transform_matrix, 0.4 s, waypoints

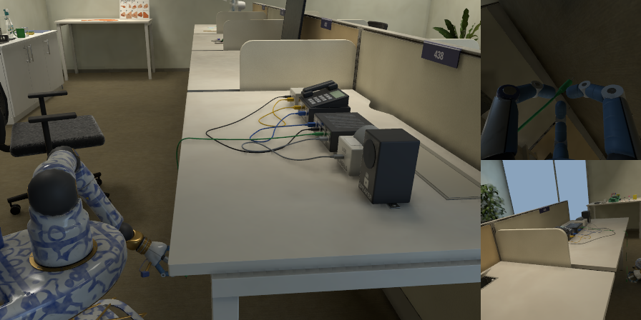R 487 98 260, 57 -56 -60, 36 83 -43, 20, tips 0 -18 132, 15 9 133, -16 9 133. Base. Camera -259 -949 1195, 65 66 -37, 71 -70 0
matrix: -0.735 0.361 0.574 0.487 -0.031 0.828 -0.560 0.098 -0.678 -0.429 -0.597 0.260; gripper: 0.020; thumb: 0.000 -0.018 0.132; index: 0.015 0.009 0.133; middle: -0.016 0.009 0.133
base: 0.000 0.000 0.000

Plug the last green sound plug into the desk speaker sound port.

matrix: -0.735 0.360 0.574 0.495 -0.030 0.829 -0.559 0.090 -0.677 -0.428 -0.599 0.251; index: 0.016 0.009 0.133
